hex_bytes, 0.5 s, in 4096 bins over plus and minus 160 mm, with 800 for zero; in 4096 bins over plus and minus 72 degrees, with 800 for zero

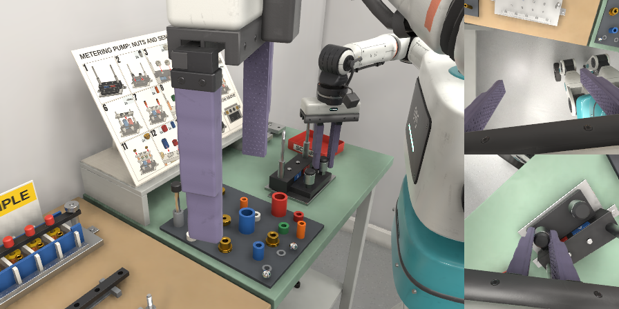R 229 490 882, 0 100 0, -99 0 -12, 24. L 2 183 303, 0 100 0, 31 0 95, 128. Base. Camera 549, 0 47 88, 100 0 0

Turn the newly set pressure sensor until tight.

7FD7FA8057FC7FBE80FFF800800800800800800000800800800
